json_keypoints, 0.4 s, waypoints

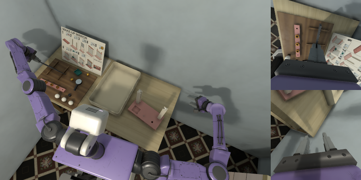R 549 -431 1001, 45 54 -71, 46 55 70, 46. L 503 732 998, 22 -3 -97, 96 -14 22, 5. Base. Camera 45 -143 1935, 44 10 -89, 30 -95 4
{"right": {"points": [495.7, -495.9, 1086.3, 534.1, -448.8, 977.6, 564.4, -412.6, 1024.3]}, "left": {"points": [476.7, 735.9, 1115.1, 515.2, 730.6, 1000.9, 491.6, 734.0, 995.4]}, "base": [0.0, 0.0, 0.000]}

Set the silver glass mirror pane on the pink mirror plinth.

{"right": {"points": [496.4, -496.2, 1085.9, 534.8, -449.1, 977.2, 565.1, -412.9, 1023.9]}, "left": {"points": [477.2, 734.0, 1111.1, 523.1, 727.6, 998.6, 484.9, 733.1, 989.7]}}
